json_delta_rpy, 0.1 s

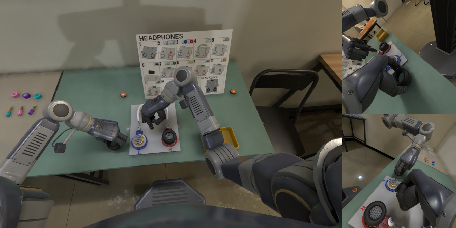R 371 47 892, -34 12 -93, -10 98 16, 0, tips 21 45 80, 17 49 125, 6 43 75, -10 40 66, -23 39 60. L 337 211 845, 0 -1 -100, 17 99 -1, 50, tips 15 -13 124, 24 -77 126, 6 -77 125, -11 -43 56, -22 -42 51. Base. Head -5 60. Camera 100 -4 1456, 50 -5 -87, -9 -100 0

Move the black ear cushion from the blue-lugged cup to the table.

{"right": {"position": {"x": -7.5, "y": -17.4, "z": -0.2}, "rotation": {"roll": -1.7, "pitch": -4.9, "yaw": 0.8}, "index": {"index_x": 0.4, "index_y": -1.0, "index_z": -0.1}}, "left": {"position": {"x": -0.2, "y": -0.1, "z": -5.2}, "grip": 0.36}}
